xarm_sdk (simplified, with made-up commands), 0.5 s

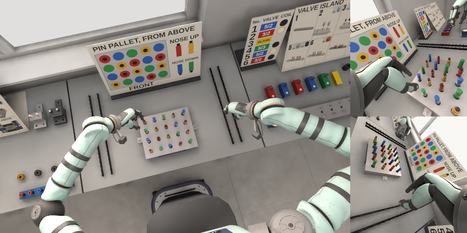R 433 -248 163, 0 0 -100, 71 71 0, 14, tips 12 21 105, 12 57 106, 5 37 62. L 490 97 146, -25 -38 -89, -83 55 -1, 14, tips 13 -21 105, 13 -57 106, 5 -37 61. Base. Camera 240 21 1088, 25 -6 -97, -24 -97 0
right.set_servo_cartesian([433.0, -248.4, 162.8, -180.0, -0.3, 135.1])
right.set_gripper_position(147)
right.move_thumb(12.3, 20.6, 104.7)
right.move_index(12.4, 57.4, 105.8)
right.move_middle(5.1, 36.8, 62.1)
left.set_servo_cartesian([490.4, 97.2, 146.1, -179.7, -27.1, -123.7])
left.set_gripper_position(146)
left.move_thumb(12.6, -20.9, 104.9)
left.move_index(12.9, -57.5, 105.7)
left.move_middle(5.5, -37.2, 61.0)
base.move(0.0, 0.0, 0.0)

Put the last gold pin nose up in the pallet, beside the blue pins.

right.set_servo_cartesian([433.0, -248.1, 162.8, -179.9, -0.3, 135.1])
right.move_thumb(12.4, 20.5, 104.8)
right.move_index(12.2, 56.5, 105.7)
right.move_middle(4.7, 37.1, 61.8)
left.set_servo_cartesian([469.2, 183.9, 170.1, -180.2, -16.2, -128.6])
left.set_gripper_position(147)
left.move_thumb(12.8, -21.1, 104.9)
left.move_index(12.8, -57.8, 105.7)
left.move_middle(5.4, -37.2, 61.9)
base.move(0.1, 0.0, 0.0)
